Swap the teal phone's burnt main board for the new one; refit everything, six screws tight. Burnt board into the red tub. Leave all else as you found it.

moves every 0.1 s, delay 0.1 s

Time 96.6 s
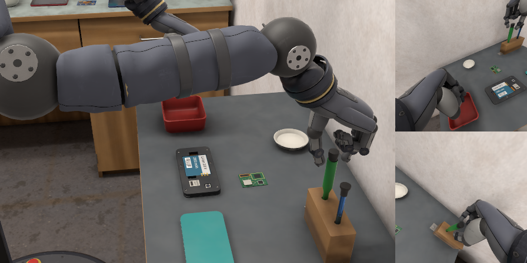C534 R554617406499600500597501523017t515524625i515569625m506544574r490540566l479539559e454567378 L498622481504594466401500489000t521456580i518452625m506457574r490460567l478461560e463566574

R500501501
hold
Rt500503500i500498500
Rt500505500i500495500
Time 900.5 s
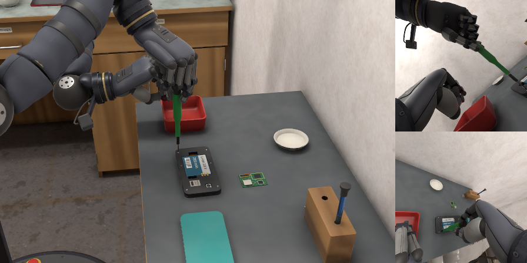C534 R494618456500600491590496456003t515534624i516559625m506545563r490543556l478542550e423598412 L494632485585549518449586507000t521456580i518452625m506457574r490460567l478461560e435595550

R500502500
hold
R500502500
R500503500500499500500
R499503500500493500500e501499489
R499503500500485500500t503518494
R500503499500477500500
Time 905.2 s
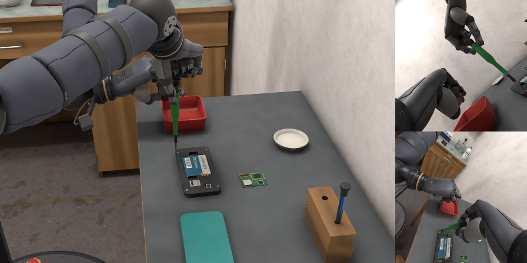C534 R493617456508600502533495594003t516534624i516559625m506545563r490543556l478542550e439572367 L494632484585549518449586507000t521456580i518452625m506457574r490460567l478461560e435595551

R502499501499555499500
R502499501500557499500
R501500501500558499500
R500500500499557500500
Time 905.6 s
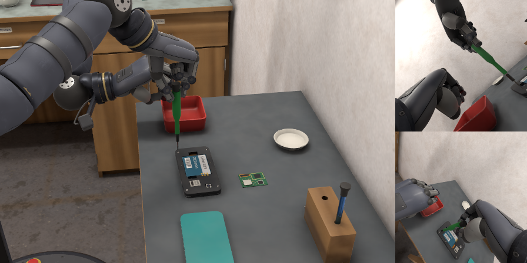C534 R493616456507600495595495532003t516534624i516559625m506545563r490543556l478542550e422592387 L494632485585549518449586507000t521456580i518452625m506457574r490460567l478461560e435595551

R500500500498557500500e493522568
R500499500498549500500
R500499501499537500500
R500501500499522500500e504503527
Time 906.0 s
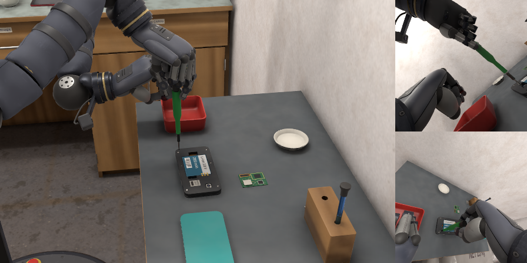C534 R493616456503600492595495468003t516534624i516559625m506545563r490543556l478542550e421598407 L494632485585549518449586507000t521456580i518452625m506457574r490460567l478461560e435595550

R499501500499509501500
R499501499
R500501500
hold
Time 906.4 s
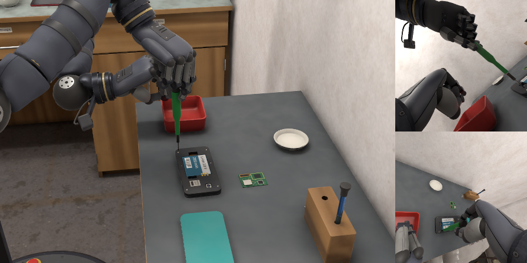C534 R493617456501600491589495456003t516534624i516559625m506545563r490543556l478542550e422598414 L494632485585549518449586507000t521456580i518452625m506457574r490460567l478461560e435595551

hold
hold
hold
hold
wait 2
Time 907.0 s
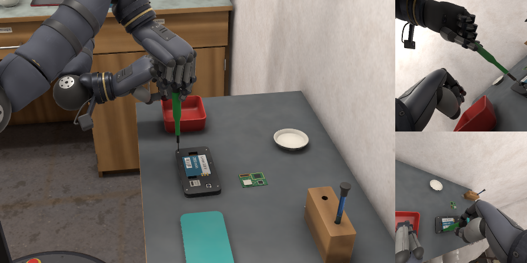C534 R493617456500600491590496456003t516534624i516559625m506545563r490543556l478542550e422598414 L494632485585549518449586507000t521456580i518452625m506457574r490460567l478461560e435595551

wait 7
R499501500
hold
R499502500
R500502500
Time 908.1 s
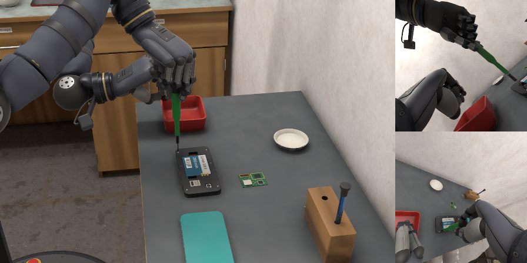C534 R493617456500600491590495456003t516534624i516559625m506545563r490543556l478542550e421598414 L494632485585549518449586507000t521456580i518452625m506457574r490460567l478461560e435595551

R500502500
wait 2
R500499499
R500497499
hold
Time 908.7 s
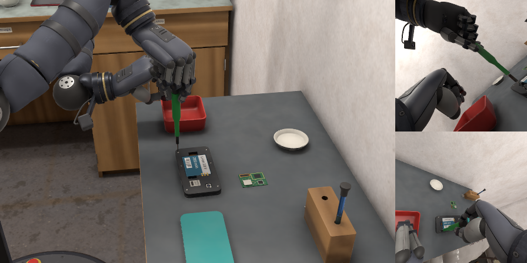C534 R493617456500600491590496456003t516534624i516559625m506545563r490543556l478542550e421598413 L494632485585549518449586507000t521456580i518452625m506457574r490460567l478461560e435595551

R500500500
R500502500
R500502500
R500502500
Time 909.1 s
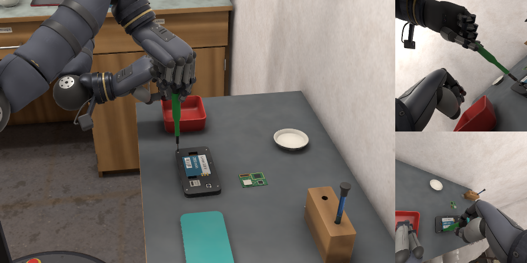C534 R493617456500600491590496456003t516534624i516559625m506545563r490543556l478542550e421598413 L494632485585549518449586507000t521456580i518452625m506457574r490460567l478461560e435595551

hold
hold
R500499500
R500497500
hold
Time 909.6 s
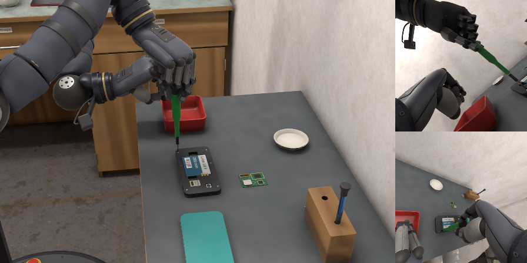C534 R493617456500600491590496456003t516534624i516559625m506545563r490543556l478542550e421598413 L494632485585549518449586507000t521456580i518452625m506457574r490460567l478461560e435595551

R500500500
R500502500
R500502500
R500502500
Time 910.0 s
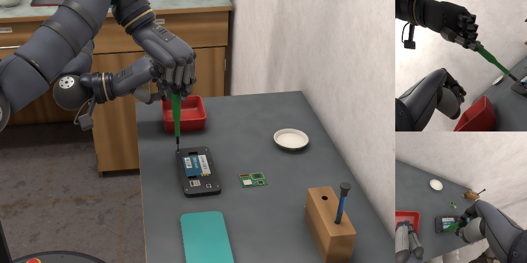C534 R493617456500600491590496456003t516534624i516559625m506545563r490543556l478542550e421598414 L494632485585549518449586507000t521456580i518452625m506457574r490460567l478461560e435595551

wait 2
R499499500
R500497500
hold
R500500500
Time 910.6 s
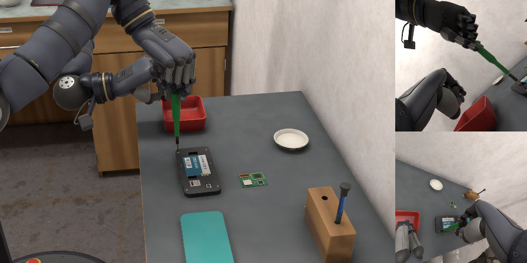C534 R493617456500600491590496456003t516534624i516559625m506545563r490543556l478542550e421598414 L494632485585549518449586507000t521456580i518452625m506457574r490460567l478461560e435595551

R499502500
R500502500
R500502500
hold
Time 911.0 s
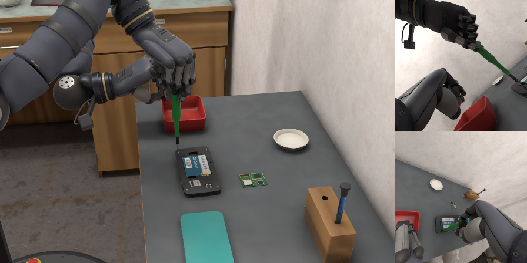C534 R493617456500600491590496456003t516534624i516559625m506545563r490543556l478542550e421598414 L494632485585549518449586507000t521456580i518452625m506457574r490460567l478461560e435595551

hold
R500499500
R500497500
hold
R500500500
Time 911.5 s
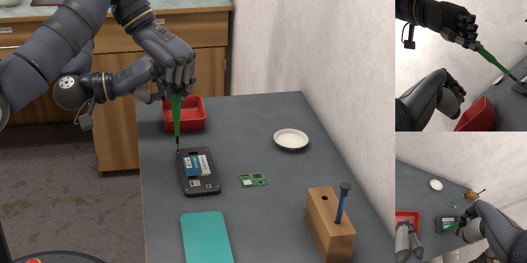C534 R493617456500600491590496456003t516534624i516559625m506545563r490543556l478542550e421598414 L494632485585549518449586507000t521456580i518452625m506457574r490460567l478461560e435595551

R500502500
R500502500
R500502500
hold
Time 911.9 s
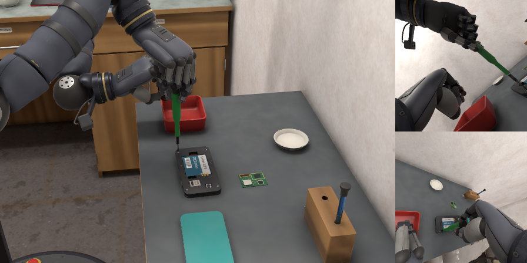C534 R493617456501600491590495456003t516534624i516559625m506545563r490543556l478542550e421599414 L494632485585549518449586507000t521456580i518452625m506457574r490460567l478461560e435595551

hold
R500502500
R500503500
hold
R499503500500499500500
R499503499500493500500
R499503499500486500500
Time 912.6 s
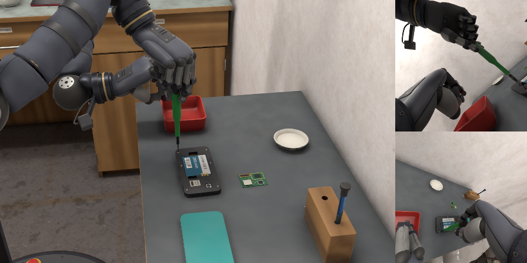C534 R493618456501600491590495456003t515534624i516559625m506545563r490543556l478542550e421599414 L494632485585549518449586507000t521456580i518452625m506457574r490460567l478461560e435595551

R499503499500477500500e500495468
R499503499500470500500
R500503498500466500500
R500503498500465501500
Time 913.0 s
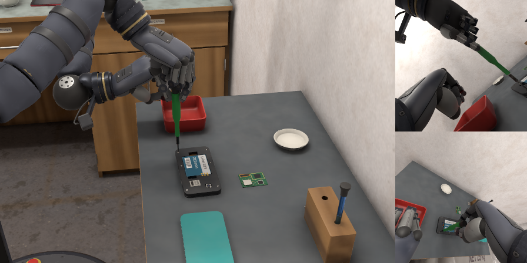C534 R493618456504600491599494486003t515534624i516559625m506545563r490543556l478542550e421597402 L494632485585549518449586507000t521456580i518452625m506457574r490460567l478461560e435595550

R500503498500466501500
R500503499500466500500
R500503499500466500500
R500503498500467501500
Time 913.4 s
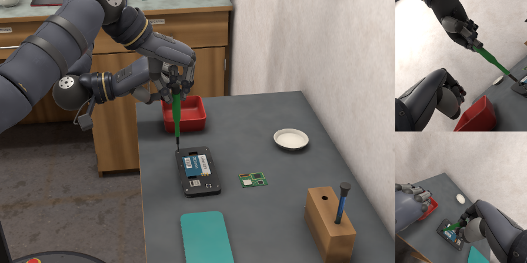C534 R493618456508600494594495535003t515534624i516559625m506545563r490543556l478542550e423590385 L494632485585549518449586507000t521456580i518452625m506457574r490460567l478461560e435595550

R500503498500473501500e515477470
R500503499501480500500
R500503499501489500500
hold
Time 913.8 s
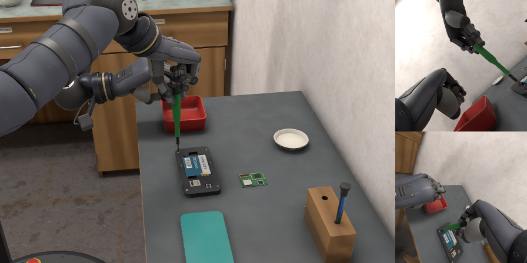C534 R493618456510599498571494570003t515534624i516559625m506545563r490543556l478542550e429581372 L494632485585549518449586507000t521456580i518452625m506457574r490460567l478461560e435595550

hold
R500503499500493501500
R501503499499485501500
R501503499499476500500
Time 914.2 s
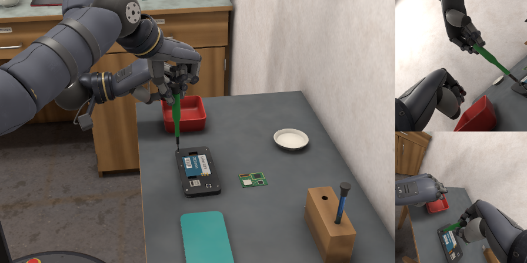C534 R493618456510600499568494573003t515534624i516559625m506545563r490543556l478542550e430580371 L494632485585549518449586507000t521456580i518452625m506457574r490460567l478461560e435595550

R501503499500469500500
R501503498500466501500
R501503498500466501500
R501503499500466500500
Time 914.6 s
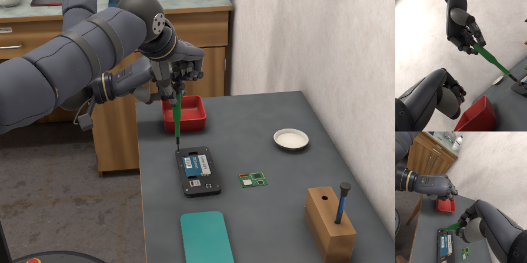C534 R493618456510600502533495594003t515534624i516559625m506545563r490543556l478542550e439571366 L494632485585549518449586507000t521456580i518452625m506457574r490460567l478461560e435595550

R500503499500466500500
R500503500500466501500
R501503500500467501500
R501503500500472501500
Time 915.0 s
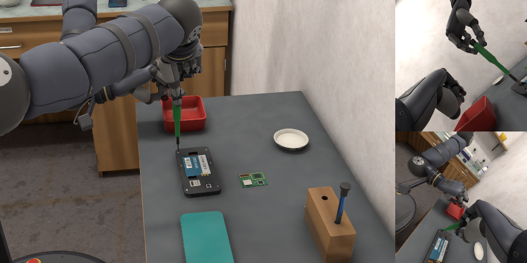C534 R494618456508600506484495599003t515534624i516559625m506545563r490543556l478542550e448566368 L494632485585549518449586507000t521456580i518452625m506457574r490460567l478461560e435595550

R500503499500480500500
R500503499500489500500
hold
hold
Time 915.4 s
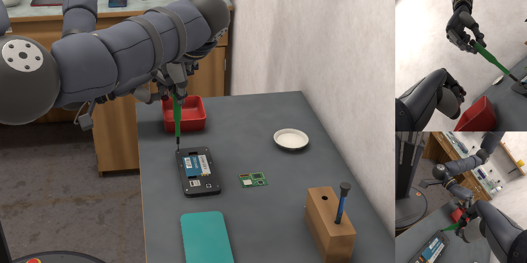C534 R494618456505599509456495589003t515534624i516559625m506545563r490543556l478542550e454565373 L494632485585549518449586507000t521456580i518452625m506457574r490460567l478461560e435595550

hold
R500503500499493500500
R500503500499484500500
R500503500500476500500
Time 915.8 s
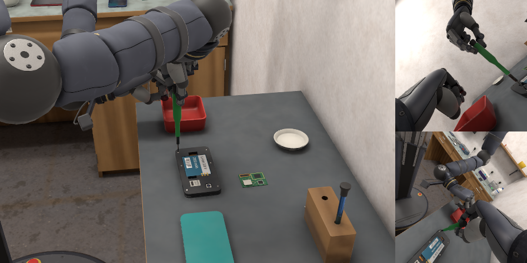C534 R494618456505600508452495587003t515534624i516559625m506545563r490543556l478542550e455565374 L494632485585549518449586507000t521456580i518452625m506457574r490460567l478461560e435595550

R501503500500470501500
R501503500499466501500
R501503500499465500500
R500503500500466500500
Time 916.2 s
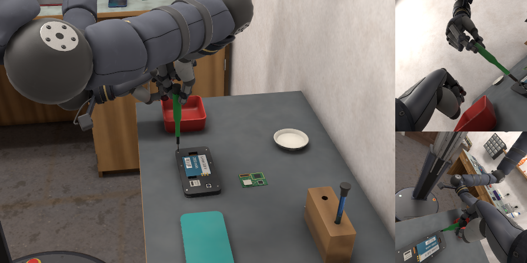C534 R494618456501600510421495561003t515534624i516559625m506545563r490543556l478542550e463563382 L494632485585549518449586507000t521456580i518452625m506457574r490460567l478461560e435595550

R500503500500466500500
R500503500499466500500
R500503500499467500500
R500503500499472500500e515487520
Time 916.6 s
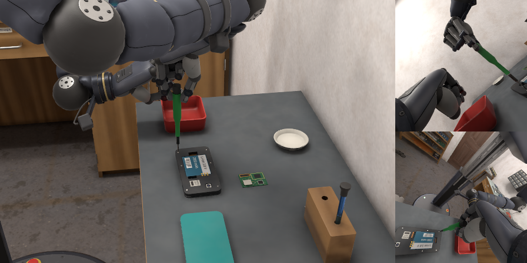C534 R493618456496600509401495510003t515534624i516559625m506545563r490543556l478542550e472560396 L494632485585549518449586507000t521456580i518452625m506457574r490460567l478461560e435595550

R501503500499480500500e513485514
R501503499500489500500
R500503499
hold
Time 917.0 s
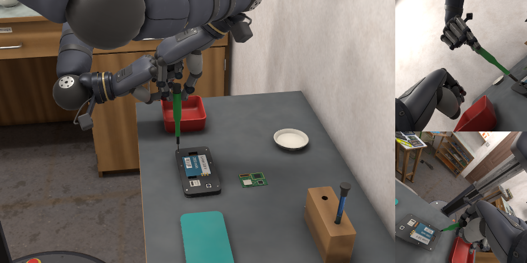C534 R494618457494600508401495486003t515534624i516559625m506545563r490543556l478542550e475556399 L494632485585549518449586507000t521456580i518452625m506457574r490460567l478461560e435595551

hold
R500501500e503496501
R500500500e504493500
R501498500e504492499
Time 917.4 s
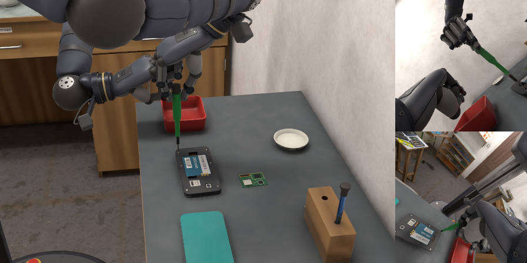C534 R493617456494600508401495485003t515534624i516559625m506545563r490543556l478542550e476554399 L494632485585549518449586507000t521456580i518452625m506457574r490460567l478461560e435595550

R500496499500502500500e503493497
R499496499500511500500e498498490
R499498498500524500500e493503480
R498500499500539500500
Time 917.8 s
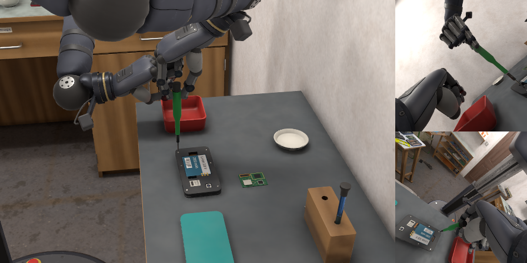C534 R494616456495600508400495492003t515534624i516559625m506545563r490543556l478542550e476553397 L494632485585549518449586507000t521456580i518452625m506457574r490460567l478461560e435595550

R499500499500550500500
R499500499500555500500
R499500499500556500500
R499500500500556500500
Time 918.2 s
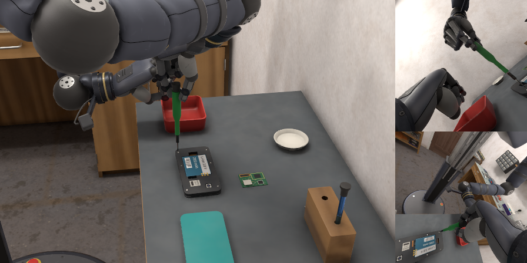C534 R493617456500600508417496556003t515534624i516559625m506545563r490543556l478542550e467557382 L494632485585549518449586507000t521456580i518452625m506457574r490460567l478461560e435595551

R499499500501556499500
R499500501501554499500
R499500502501551499500e463516481
R498500502500549500500e457534495
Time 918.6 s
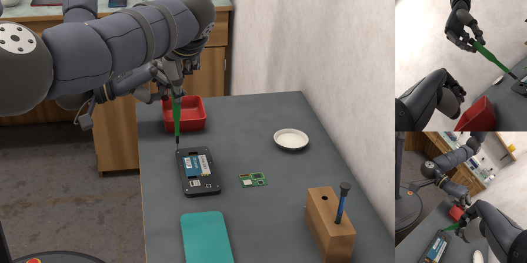C534 R493617456507600505484496599003t515534624i516559625m506545563r490543556l478542550e453559366 L494632485585549518449586507000t521456580i518452625m506457574r490460567l478461560e435595551

R499499501500549499500e458539505
R500500501500550499500
R501499502500553499500
R501499502499556499500
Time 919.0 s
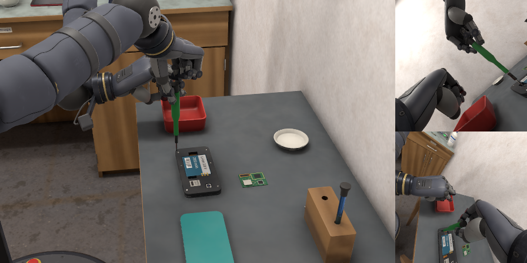C534 R493617456508600500553496584003t515534624i516559625m506545563r490543556l478542550e436573367 L494632485585549518449586507000t521456580i518452625m506457574r490460567l478461560e435595550

R502499501499558499500
R501499501499558499500t502519493i503483493
R501500501499557499500
R500500501499552499500
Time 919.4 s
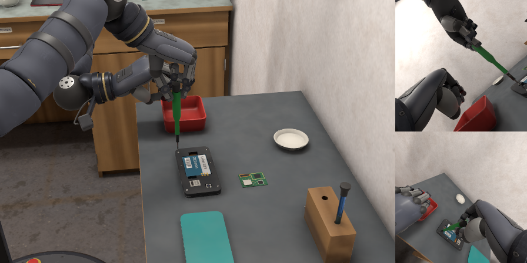C534 R493616456505600494600496507003t515534624i516559625m506545563r490543556l478542550e425594394 L494632485585549518449586507000t521456580i518452625m506457574r490460567l478461560e435595550

R499500500498541500500e500512552
R499499500498527500500
R500500500499513500500
hold
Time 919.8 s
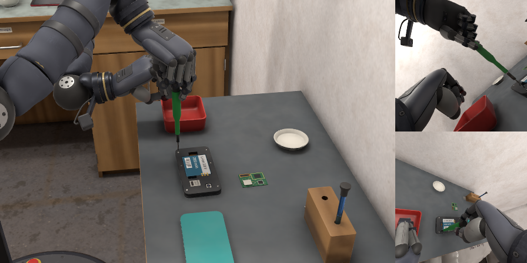C534 R493616456501600491591495459003t515534624i516559625m506545563r490543556l478542550e425597408 L494632485585549518449586507000t521456580i518452625m506457574r490460567l478461560e435595550

R500501499
hold
hold
hold
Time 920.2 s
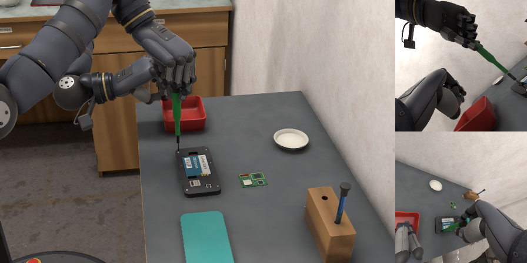C534 R493617456501600491590495456003t515534624i516559625m506545563r490543556l478542550e425597410 L494632485585549518449586507000t521456580i518452625m506457574r490460567l478461560e435595551

hold
hold
hold
hold
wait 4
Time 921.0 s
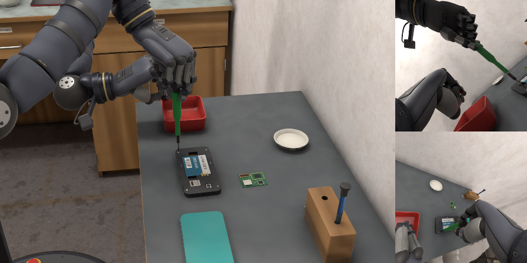C534 R493617456501600491590495456003t515534624i516559625m506545563r490543556l478542550e425597410 L494632485585549518449586507000t521456580i518452625m506457574r490460567l478461560e435595551

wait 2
R499501501
hold
R499502501
R500502500
R500502500
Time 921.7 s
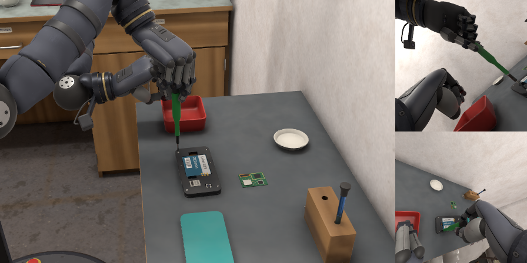C534 R493617456501600491590495456002t515534624i516559625m506545563r490543556l478542550e425597410 L494632485585549518449586507000t521456580i518452625m506457574r490460567l478461560e435595551

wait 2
R500499500
R500497500
R500498500
R500500499
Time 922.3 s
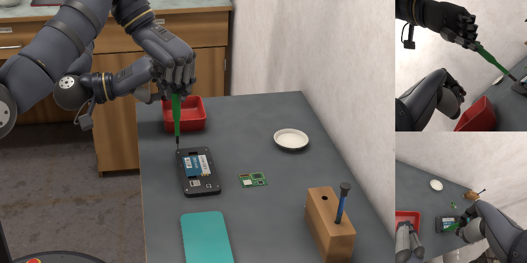C534 R493617456501600491590495456002t515534624i516559625m506545563r490543556l478542550e425597410 L494632485585549518449586507000t521456580i518452625m506457574r490460567l478461560e435595551

R500502499
R500502500
R500502500
hold
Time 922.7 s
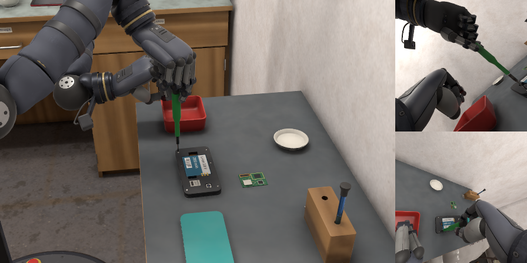C534 R493617456501600491590495456002t515535624i516559625m506545563r490543556l478542550e425597410 L494632485585549518449586507000t521456580i518452625m506457574r490460567l478461560e435595551

hold
R500502500
R500503500
hold
R499503500500499500500
R499503499500493500500
R499503499500486501500
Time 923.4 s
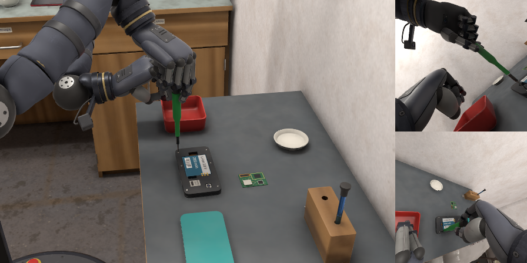C534 R493618456502600491590495457002t515535624i516559625m506545563r490543556l478542550e425597408 L494632485585549518449586507000t521456580i518452625m506457574r490460567l478461560e435595551

R499503499500477501500
R499503499500470500500e502491460
R499503498500466500500
R500503498500466501500
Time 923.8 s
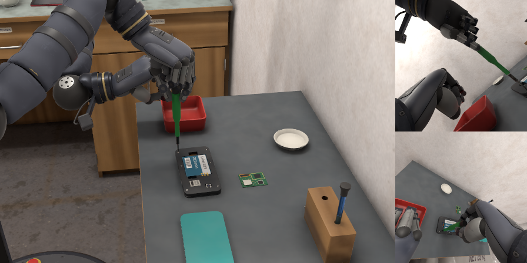C534 R493618456505600492600495492002t515535624i516559625m506545563r490543556l478542550e425594394 L494632485585549518449586507000t521456580i518452625m506457574r490460567l478461560e435595551

R500503499500466501500t503518493
R500503499500466500500
R499503499500465500500
R499503499500467501500
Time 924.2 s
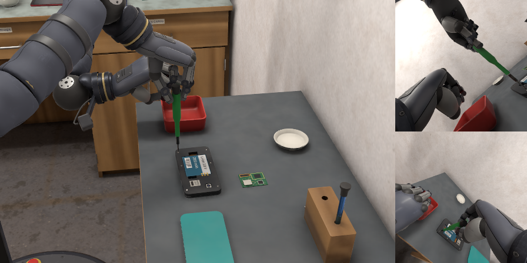C534 R493618456508600494594495535002t516535624i516559625m506545563r490543556l478542550e427588382 L494632485585549518449586507000t521456580i518452625m506457574r490460567l478461560e435595551

R500503498501473501500e513476473
R501503498501480501500
R500503499500489500500
hold
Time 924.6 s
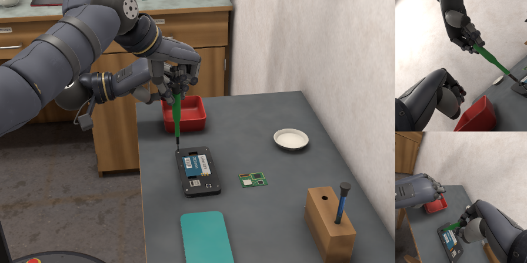C534 R493618456509600498573495568002t516535624i516559625m506545563r490543556l478542550e432579370 L494632485585549518449586507000t521456580i518452625m506457574r490460567l478461560e435595551

hold
hold
R500503499500493501500
R500503499500485501500
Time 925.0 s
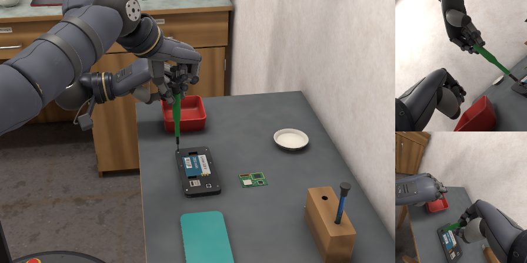C534 R493618456510599498570495571002t516535624i516559625m506545563r490543556l478542550e432578370 L494632485585549518449586507000t521456580i518452625m506457574r490460567l478461560e435595551

R501503499500476501500
R501503499500470501500
R501503499500467500500
R500503499500466500500
